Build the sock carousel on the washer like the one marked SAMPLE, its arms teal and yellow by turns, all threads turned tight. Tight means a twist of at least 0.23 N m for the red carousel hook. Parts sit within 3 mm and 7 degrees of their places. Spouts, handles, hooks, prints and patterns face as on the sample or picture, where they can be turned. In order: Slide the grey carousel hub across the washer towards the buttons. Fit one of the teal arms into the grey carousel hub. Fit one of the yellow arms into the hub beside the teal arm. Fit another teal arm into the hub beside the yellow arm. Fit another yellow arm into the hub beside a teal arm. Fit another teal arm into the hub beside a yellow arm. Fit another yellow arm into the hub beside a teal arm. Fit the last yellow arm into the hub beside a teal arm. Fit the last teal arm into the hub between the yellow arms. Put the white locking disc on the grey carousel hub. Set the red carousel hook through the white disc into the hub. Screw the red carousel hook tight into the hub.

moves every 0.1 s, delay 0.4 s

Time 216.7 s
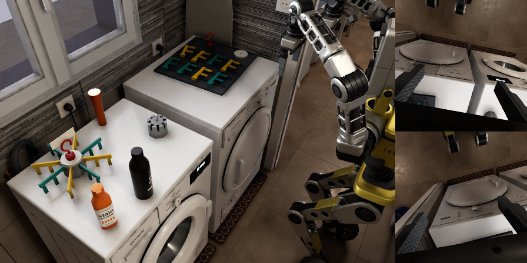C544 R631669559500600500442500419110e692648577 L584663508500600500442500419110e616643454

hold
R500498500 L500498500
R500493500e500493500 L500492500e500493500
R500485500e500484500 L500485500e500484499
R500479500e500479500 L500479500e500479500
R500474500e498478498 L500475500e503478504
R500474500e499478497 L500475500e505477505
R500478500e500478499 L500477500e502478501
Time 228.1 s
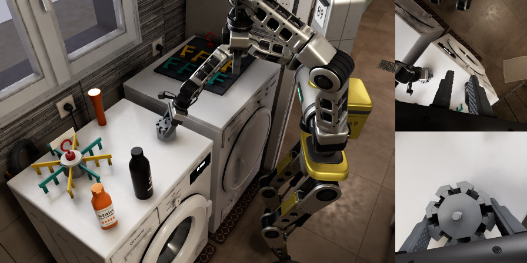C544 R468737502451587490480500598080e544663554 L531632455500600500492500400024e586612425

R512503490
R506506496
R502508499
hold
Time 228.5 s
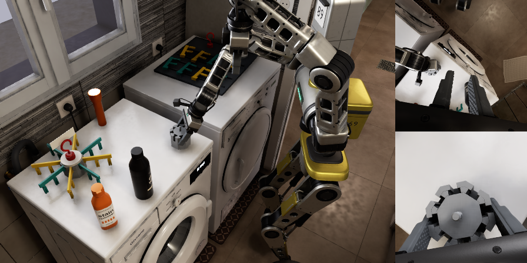C544 R483737491451587490480500598080e546658551 L531632455500600500492500400024e586612425

R500502500
hold
hold
R500500500500500500524
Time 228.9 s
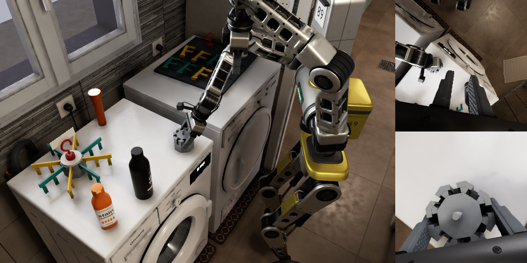C544 R487740489452587490480500598080e546658549 L531632455500600500492500400024e586612425

hold
hold
hold
R500495500
R500487500
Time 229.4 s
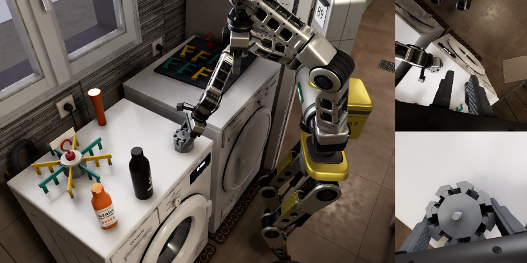C544 R487740489451587490480500598095e546658549 L531632455500600500492500400024e586612425

R500476500
R500467500
R501466502500499500500
R502473506
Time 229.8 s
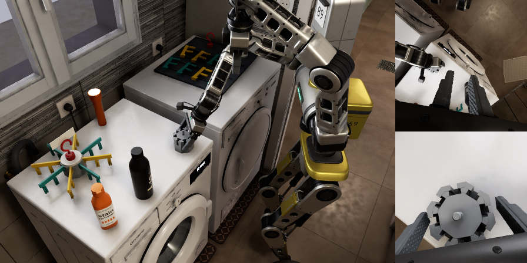C544 R487739489451587490480500598104e546658549 L531632455500600500492500400024e586612425

R505484514501497498460
R509493526501495496460
R514499539501492495460e510495539
R517501551502489494470
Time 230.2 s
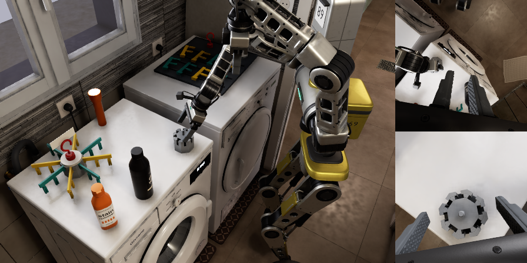C544 R487725489451587489479500598104e548652552 L531632455500600500492500400024e586612425

R520502558503488493500
R522502561504488492500
R522501561505487493500
R522501562505487493500e529507546
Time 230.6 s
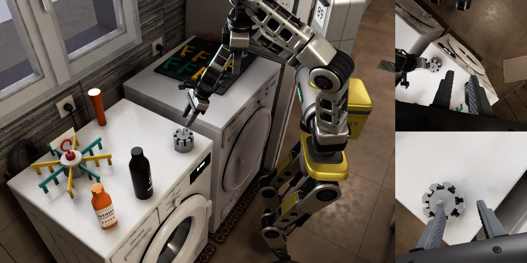C544 R492722502457589487470500595035e552649564 L531632455500600500492500400024e586612425

R522502562505487493500e530508541
R522502562505487493500e531511537
R522502563506487493500e532512533
R521501563506488493500
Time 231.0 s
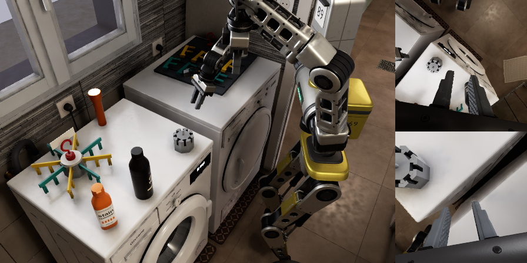C544 R501723528469594485452498588034e561651587 L531632455500600500492500400024e586612425

R521501563507488494500e531520528
R521501564507487494500
R521502565507487494500
R521501564507487495500
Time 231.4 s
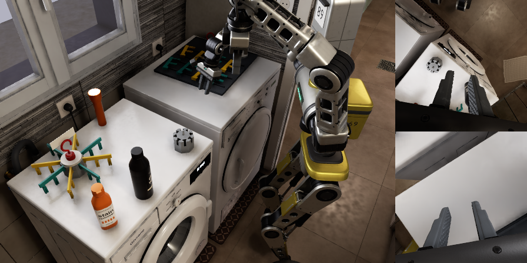C544 R510724555481597487436498577034e575656604 L531632455500600500492500400024e586612425

R519501559507488496500
R516501552507490496500
R512503541506492497500
R508508527504495498500
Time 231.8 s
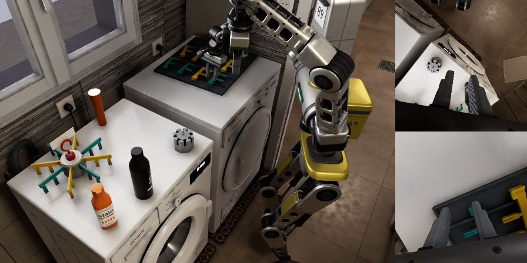C544 R519724582491599494423497563034e588664615 L531632455500600500492500400024e586612425

R504513515503497499500
R501515506
R500512501
hold
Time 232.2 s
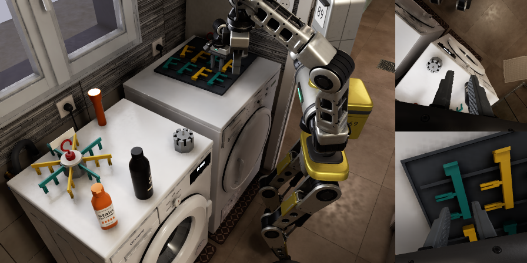C544 R525725602496600501414496552034e597669619 L531632455500600500492500400024e586612425

hold
hold
R500505500499500499500
R499510499
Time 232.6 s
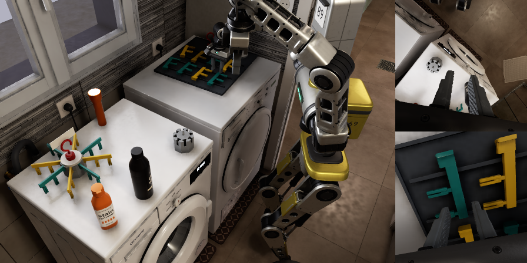C544 R526731604496600502413496550034e598671620 L531632455500600500492500400024e586612425

R499514498498500498500
R499514498498501497500
R500511499
R500508499
R500506500500500500500
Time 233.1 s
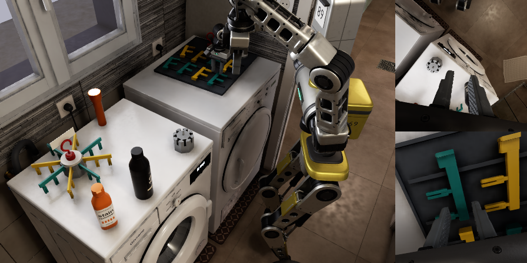C544 R526733604497600502413497550034e597671620 L531632455500600500492500400024e586612425

R500505500
hold
R500501500
hold
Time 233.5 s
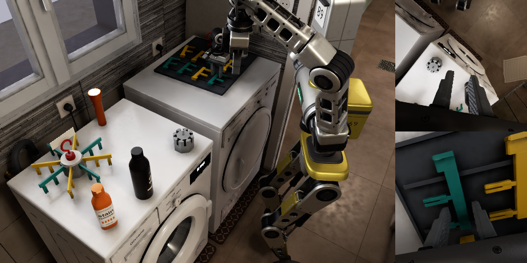C544 R526737604500600500414500551034e595672619 L531632455500600500492500400024e586612425

hold
R500500500500500500466
hold
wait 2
R500495500 L499504504501501500500
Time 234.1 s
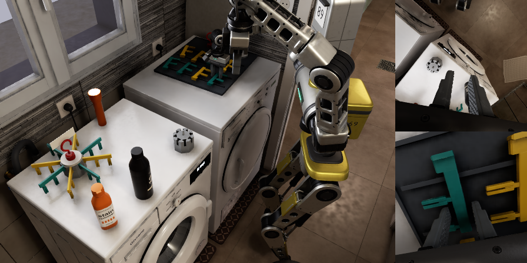C544 R526739604500600500414500551034e595672619 L531632455500600500492500400024e586612425

R500487500 L498509510504503500500e494503491
R500477498500499500500 L496518518507505499500e487507483
R499469495501497501500 L494527527510508498500e479513478
R497469489502492503500 L493534535513510497500e471519477
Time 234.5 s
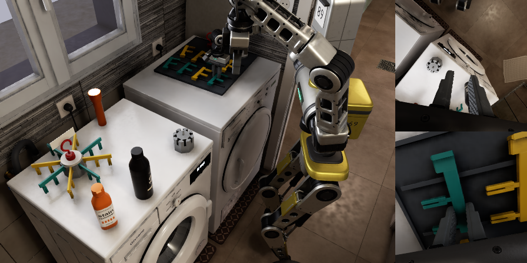C544 R526739604500600500414500551016e595672619 L531632455500600500492500400024e586612425

R495476482502488504500 L492539541516512496500e463527477
R494483474502484506500 L492541544517513496500e456533481
R493486467503479508500 L492542544517513495500e453539487
R492487464503477510500 L493541544517512494500e452544494
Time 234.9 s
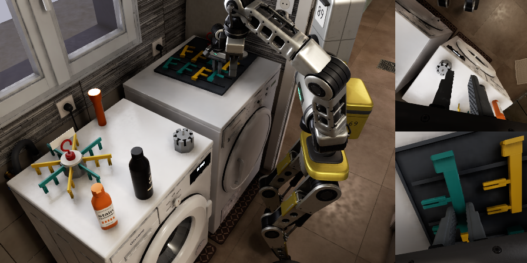C544 R526730603500600500413499549016e596670619 L529639462502600509485510402024e581615419

R492488463501476510500 L493541544516512493500e454547502
R492488462500476510500 L493541543516513493500e460546509
R492489461500476510500 L493542543516513492500e463548516
R492488461499477510500 L494541543515513491500e468546522
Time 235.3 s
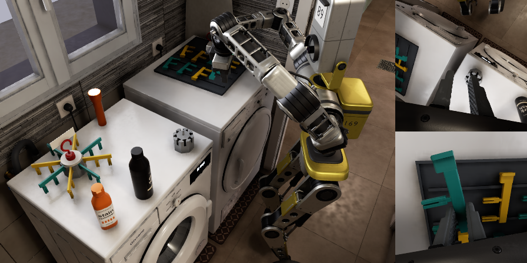C544 R523721592490599503404490527016e596667618 L526657480511594531469533411024e563628411

R492488461498477510500 L494540543515513490500e471550528
R493488460497476510500 L494540542514513490500e475550535
R494488460496476509500 L493541541513512490500e481554540
R494487462495478508500 L494538538512511490500
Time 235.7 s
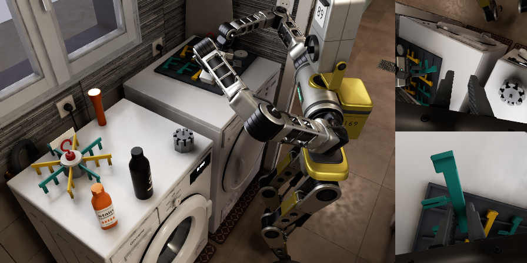C544 R520716576475597498404475492016e594665617 L523674499528583548458556428024e545648414

R495489466495480507500 L496534534511510490500
R496492472496484506500 L498526528508509492500
R496496479497488504500 L500521521505506494500
R497501487498493502500 L503514514503503497500
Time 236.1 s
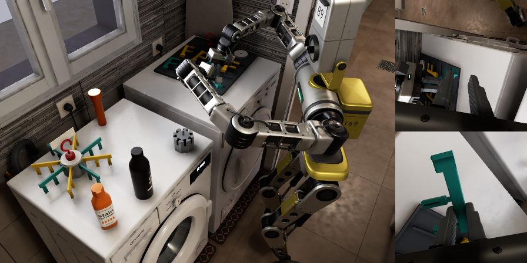C544 R517711559464592484417461461016e591663616 L520691517550566556457575451024e535670429

R496505493 L505509509
R497506496 L505504506500500500500
hold
hold
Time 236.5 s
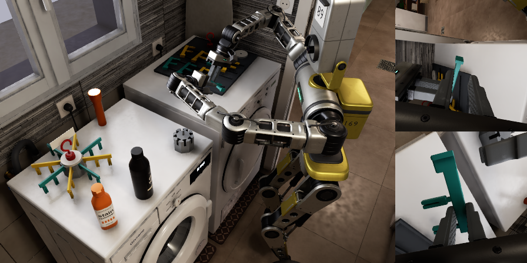C544 R515708547462588471431452446016e587663614 L519702528564552556461585465024e534682447

hold
L503503502
L507506505501500499500
L509508506
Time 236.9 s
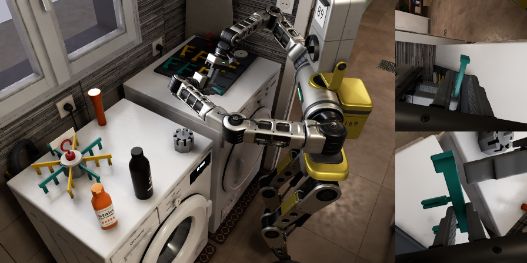C544 R514709544462587468434450444016e585663613 L520706532566550556462587468024e534684449

L508507506
L506505506
L505503504500501500476
hold
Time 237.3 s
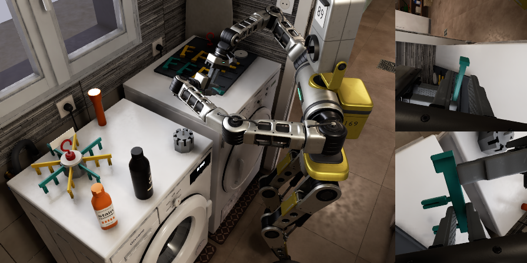C544 R514709544462587468434450444016e585663613 L522708533566549556463587468024e534685449

hold
hold
R500499500499499500517
hold
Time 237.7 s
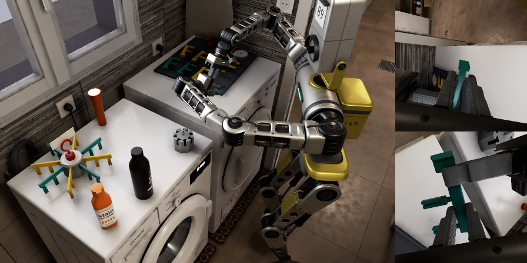C544 R514709544462587468434450444016e585663613 L525709535567549556462587468018e534687449

hold
R500501500500500500500
R501500501 L500500500
R504494503 L498505499
R507486506500501500500 L495510496499500500500
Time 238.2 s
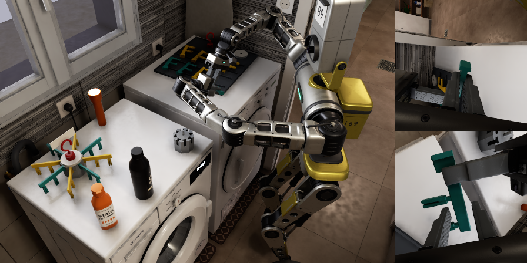C544 R514709544462587467434450444033e586664614 L525710535567549556462587468007e534687449

R510483513501503500500 L494511493498502502500
R512485522502506499500 L493510489497506504500
R513494532502510497500 L495506483495511508500
R513505540502515495500e525508510 L497503477493516511500
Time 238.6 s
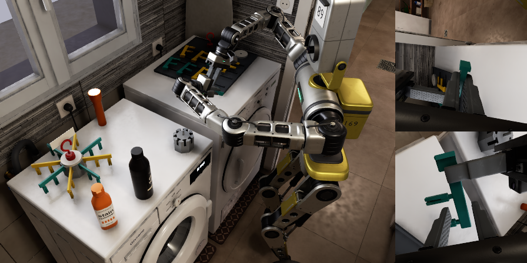C544 R515708545462587467434450444033e586664614 L524711535567549556462587468007e534688449

R514512548503519494500 L497501470492521515500
R516514553503521494500 L496501467491524518500
R517516556503523493500 L491500469492525520500
R517516556503523493500 L487500473494526521500
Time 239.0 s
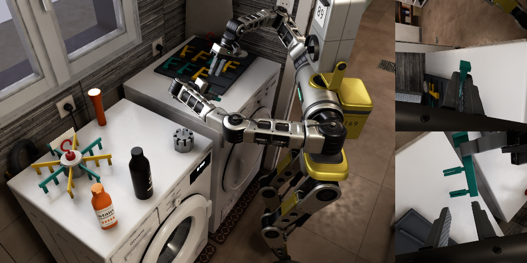C544 R520703556461588474427453451033e594665617 L522714529568558545452582468007e535687452

R517516556502523492500 L481500478497526521500
R517515555501523492500 L475500481499526521500e503481504
R517515555501523492500 L469499486501525521500e503483504
R518515555500523493500 L467499489503525521500e502485497
